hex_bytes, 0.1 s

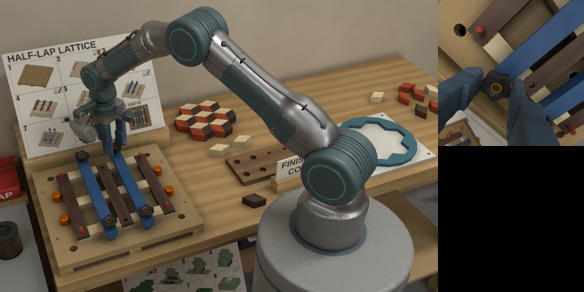R -292 980 1263, 1 100 0, -56 0 -83, 38. Base. Camera 1077, 1 60 80, 100 -2 0

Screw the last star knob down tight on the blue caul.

7CA7F78017FF801ACEA8D800800800
